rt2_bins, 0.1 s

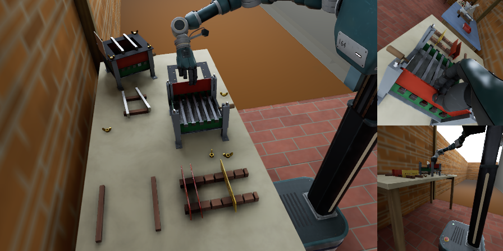R 533 -290 961, -1 12 -99, -2 99 12, 1, tips 14 38 125, 23 54 125, 5 54 125, -10 43 56, -22 42 51. Base. Camera 686 648 1594, -10 -72 -68, -98 18 -4

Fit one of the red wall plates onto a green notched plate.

0 128 128 128 128 128 128 247 128 127 128 128 129 128 128 129 128 128 128 128 128 128 128 128 128 128
